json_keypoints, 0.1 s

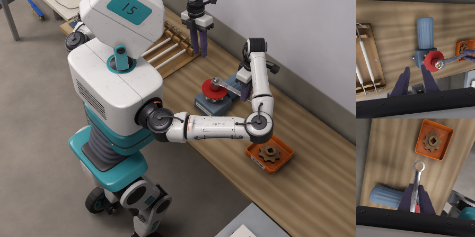R 451 -261 183, 0 -1 -100, -98 -18 0, 19. L 444 -6 230, -5 -27 -96, 7 -96 27, 34. Base. Camera -497 -899 1495, 41 44 -80, 75 -66 2
{"right": {"points": [451.0, -260.0, 302.9, 470.1, -257.2, 182.9, 432.1, -264.2, 182.9]}, "left": {"points": [449.9, 26.5, 345.7, 446.1, -32.0, 237.6, 442.1, 19.9, 223.2]}, "base": [0.0, 0.0, 0.000]}

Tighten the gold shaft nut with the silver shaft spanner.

{"right": {"points": [436.6, -262.3, 303.9, 447.0, -261.8, 183.9, 426.7, -263.2, 183.8]}, "left": {"points": [449.8, 26.6, 345.8, 446.0, -31.9, 237.7, 442.0, 19.9, 223.2]}}
